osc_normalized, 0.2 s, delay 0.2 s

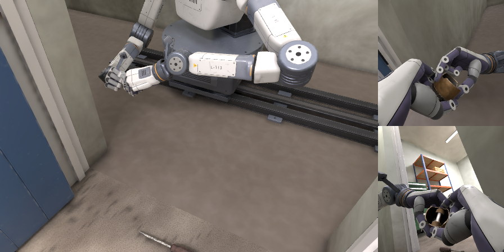R 459 138 241, -35 93 -6, 61 27 75, 19, tips 15 22 124, 15 71 125, 6 43 65, -9 41 58, -21 40 53. L 465 153 225, 7 -48 -87, -91 32 -25, 23, tips 28 -19 124, 16 -67 125, 6 -46 60, -10 -43 55, -22 -42 50. Base. Camera 744 891 746, -42 -61 -67, -82 57 1

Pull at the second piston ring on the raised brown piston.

[0.000, 0.000, 0.000, 0.000, 0.000, 0.000, 0.91, 0.000, 0.000, 0.000, 0.000, 0.000, 0.000, 0.000, 0.000, 0.000, 0.000, 0.000, 0.000, 0.000, 0.000, 0.000, 0.000, 0.015, 0.020, 0.000, 0.000, 0.000, 0.49, 0.020, 0.126, 0.025, -0.008, -0.101, 0.025, 0.000, 0.000, 0.000, 0.000, 0.000, 0.000, 0.000, 0.000, 0.000, 0.000, 0.000, 0.000]
